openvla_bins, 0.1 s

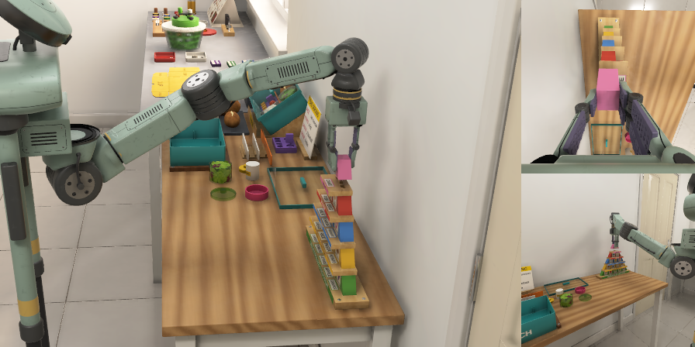R 188 -32 1689, -3 92 40, -99 3 -13, 31. Base. Camera 926, 3 -92 -40

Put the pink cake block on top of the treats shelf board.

128 132 130 128 128 128 1 128 128 128
